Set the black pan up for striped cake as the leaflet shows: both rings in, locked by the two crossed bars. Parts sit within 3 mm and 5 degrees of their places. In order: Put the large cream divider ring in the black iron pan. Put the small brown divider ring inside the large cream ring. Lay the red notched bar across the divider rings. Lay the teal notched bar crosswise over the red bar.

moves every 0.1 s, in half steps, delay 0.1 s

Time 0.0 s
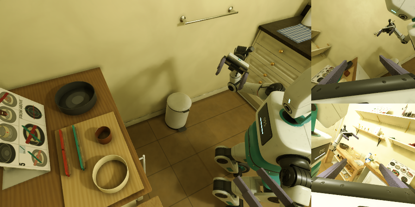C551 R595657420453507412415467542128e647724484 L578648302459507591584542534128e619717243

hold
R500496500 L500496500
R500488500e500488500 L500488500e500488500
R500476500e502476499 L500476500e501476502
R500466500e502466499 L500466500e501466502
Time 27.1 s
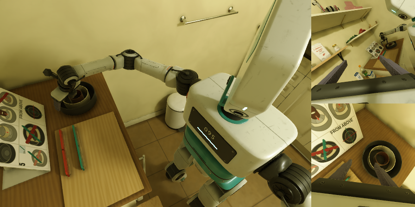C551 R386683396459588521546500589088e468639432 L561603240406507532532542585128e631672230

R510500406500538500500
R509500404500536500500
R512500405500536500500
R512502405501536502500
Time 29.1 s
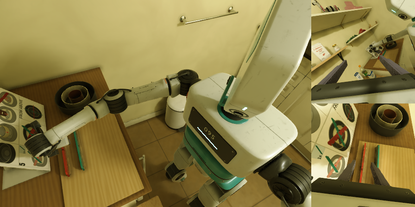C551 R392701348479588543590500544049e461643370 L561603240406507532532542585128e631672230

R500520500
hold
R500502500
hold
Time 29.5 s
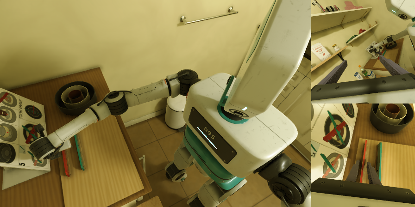C551 R392706348479588543590500544026e461646370 L561603239406507532532542585128e631672230

hold
hold
hold
R500500500500500500474
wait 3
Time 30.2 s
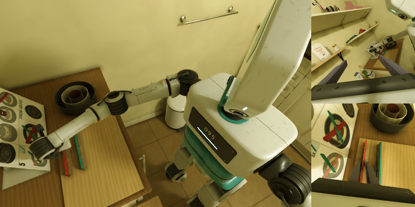C551 R392706348479588543590500544010e461646370 L561603239406507532532542585128e631672230

hold
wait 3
R500482500
R500462500
R500438504
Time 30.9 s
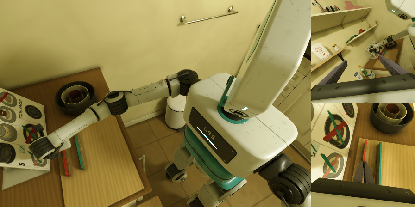C551 R392704348479588543590500544005e461645370 L561603239406507532532542585128e631672230

R499424514
R496434548
R492456584
R489478604
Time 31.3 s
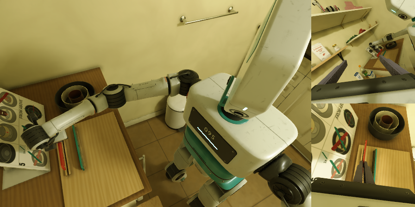C551 R392690352478588543590501544005e459639376 L561603239406507532532542585128e631672230

R491490608
R491498608
R489500609
R489500609
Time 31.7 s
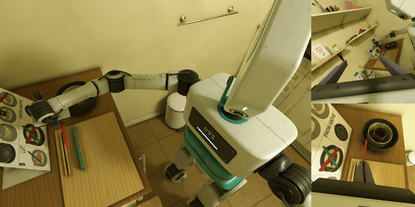C551 R389687375478588542590501544005e458640398 L561603239406507532532542585128e631672230

R491498608
R491498608
R489500609
R489500609
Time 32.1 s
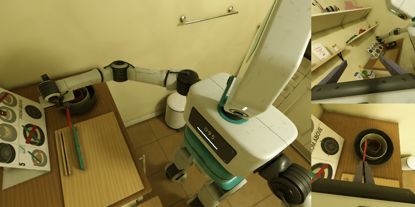C551 R387687399479588542590500544005e461640415 L561603239406507532532542585128e631672230

R491500608
R492504598
R492508584
R494510560
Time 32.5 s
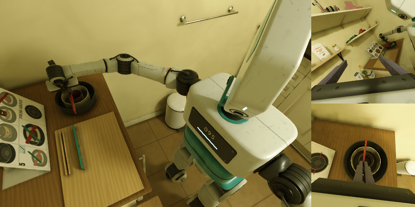C551 R384687423479588542590500544005e465639427 L561603240406507532532542585128e631672230

R497512536
R498510517
R500506504
R500502500
